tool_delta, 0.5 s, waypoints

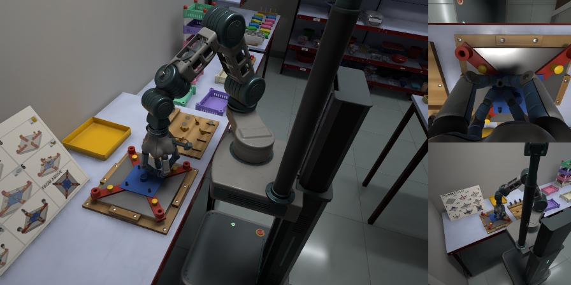R -123 696 684, 0 100 0, -88 0 -47, 22, tips 0 -21 157, 21 0 157, 0 20 157, -20 0 157. Base. Camera 754, 6 63 77, 100 -9 0

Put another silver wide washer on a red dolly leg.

R466475474500500500501t500500500i500500500m500500500r500500500 B500500500
